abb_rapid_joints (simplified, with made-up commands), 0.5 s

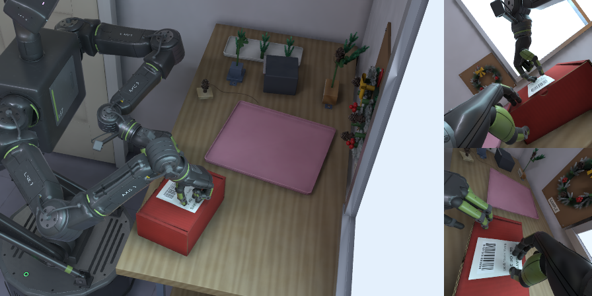R joints 75 45 -42 86 80 -95 -13, 537 -263 927, -6 -10 -99, 69 71 -11, 21, tips 15 29 124, 24 66 125, 7 65 125, -10 40 66, -22 39 60. L joints 98 -2 -102 112 19 -94 107, 454 -151 897, 60 -18 -78, -76 18 -63, 51, tips 15 -14 125, 24 -80 125, 6 -82 125, -10 -40 66, -21 -39 59. Torso joints 256. Base. Camera 755 -1199 2051, -11 71 -70, 98 20 5
T_ROB_R: MoveAbsJ [75.2,45.1,-42.4,85.5,80.1,-95.3,-13.4], v10, fine, tool0;
T_ROB_R: g_MoveTo 21.4;
T_ROB_R: Set_thumb [14.8,28.9,124.1];
T_ROB_R: Set_index [23.9,65.8,125.4];
T_ROB_R: Set_middle [6.7,64.8,125.5];
T_ROB_R: Set_ring [-10.1,40.1,65.8];
T_ROB_R: Set_little [-21.7,38.8,59.9];
T_ROB_L: MoveAbsJ [97.8,-2.0,-101.8,111.8,18.6,-93.7,107.1], v10, fine, tool0;
T_ROB_L: g_MoveTo 51.3;
T_ROB_L: Set_thumb [14.5,-14.4,124.5];
T_ROB_L: Set_index [23.8,-79.9,125.1];
T_ROB_L: Set_middle [6.2,-81.6,125.1];
T_ROB_L: Set_ring [-9.5,-39.7,65.6];
T_ROB_L: Set_little [-21.5,-39.2,59.4];
Set_torso [256.2];
Set_base [0.0,0.0,0.0];

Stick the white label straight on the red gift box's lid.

T_ROB_R: MoveAbsJ [74.5,46.5,-41.9,84.7,80.8,-95.7,-15.6], v30, fine, tool0;
T_ROB_R: g_MoveTo 24.2;
T_ROB_R: Set_thumb [14.5,28.5,124.7];
T_ROB_R: Set_index [24.7,70.3,126.8];
T_ROB_R: Set_ring [-9.8,39.7,66.2];
T_ROB_R: Set_little [-21.4,38.8,60.0];
T_ROB_L: MoveAbsJ [97.0,-2.0,-102.2,111.1,19.1,-92.6,106.9], v20, fine, tool0;
T_ROB_L: g_MoveTo 36.3;
T_ROB_L: Set_thumb [14.6,-14.5,124.5];
T_ROB_L: Set_index [23.8,-78.7,126.1];
T_ROB_L: Set_middle [7.2,-74.4,126.3];
T_ROB_L: Set_ring [-9.6,-39.7,65.7];
T_ROB_L: Set_little [-21.2,-39.5,60.0];
Set_base [-0.1,-0.1,0.0];
